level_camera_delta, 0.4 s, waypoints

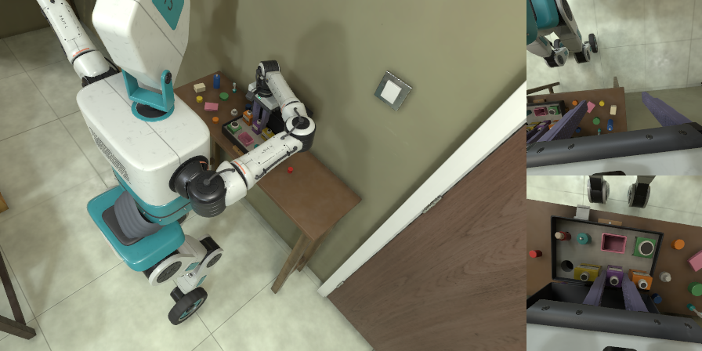R 111 914 900, 0 100 0, -66 0 75, 35. L -272 718 1059, 0 100 0, -70 0 71, 128. Base. Camera 980, 11 81 58, 99 -14 0

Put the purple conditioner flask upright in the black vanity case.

R500496500500500500515 B500500500
